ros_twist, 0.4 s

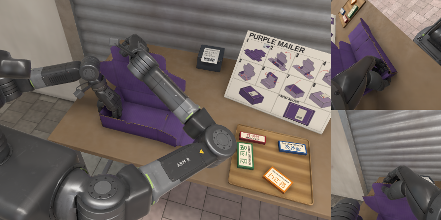R 576 8 1077, 25 73 -63, 94 -3 34, 0, tips 16 42 122, 21 54 124, 3 54 124, -12 53 122, -28 54 109. L 465 61 825, -1 35 -94, -2 93 35, 25, tips 16 -37 123, 21 -76 125, 4 -77 125, -13 -73 122, -27 -76 109. Base. Camera -135 -420 1651, 64 23 -74, 35 -94 1

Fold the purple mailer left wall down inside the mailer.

right_twist: {linear: {x: 0.000, y: 0.000, z: 0.000}, angular: {x: 0.00, y: 0.00, z: 0.00}}
right_gripper: {position: 0.000}
right_thumb: {thumb_x: 0.000, thumb_y: 0.000, thumb_z: 0.000}
right_index: {index_x: 0.000, index_y: 0.000, index_z: 0.000}
right_middle: {middle_x: 0.000, middle_y: 0.000, middle_z: 0.000}
right_ring: {ring_x: 0.000, ring_y: 0.000, ring_z: 0.000}
right_little: {little_x: 0.000, little_y: 0.000, little_z: 0.000}
left_twist: {linear: {x: 0.000, y: 0.000, z: 0.000}, angular: {x: 0.00, y: 0.00, z: 0.00}}
left_gripper: {position: 0.007}
left_thumb: {thumb_x: 0.000, thumb_y: -0.012, thumb_z: -0.005}
left_index: {index_x: -0.002, index_y: 0.007, index_z: -0.001}
left_middle: {middle_x: 0.002, middle_y: 0.004, middle_z: 0.000}
left_ring: {ring_x: 0.000, ring_y: 0.002, ring_z: -0.002}
left_little: {little_x: 0.000, little_y: 0.000, little_z: 0.000}
cmd_vel: {linear: {x: 0.000, y: 0.000}, angular: {z: 0.000}}
